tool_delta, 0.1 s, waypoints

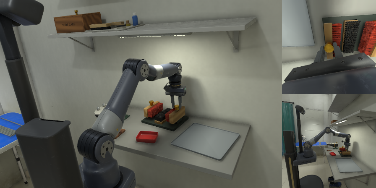R 147 576 1285, 0 100 0, -90 0 43, 30. Base. Camera 697, -4 35 94, 99 11 0

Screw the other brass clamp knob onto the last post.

R500501501500500476510 B500500500
